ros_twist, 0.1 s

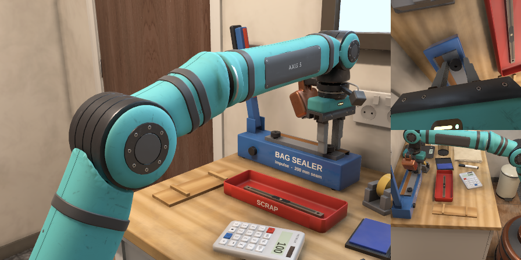R 874 265 97, 1 0 -100, -99 -14 -1, 35. Base. Camera 246 -423 417, 37 88 -29, 92 -39 -4

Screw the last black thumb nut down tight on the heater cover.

twist: {linear: {x: 0.002, y: -0.002, z: 0.004}, angular: {x: 0.00, y: 0.00, z: 0.11}}
gripper: {position: 0.000}
cmd_vel: {linear: {x: 0.000, y: 0.000}, angular: {z: 0.00}}
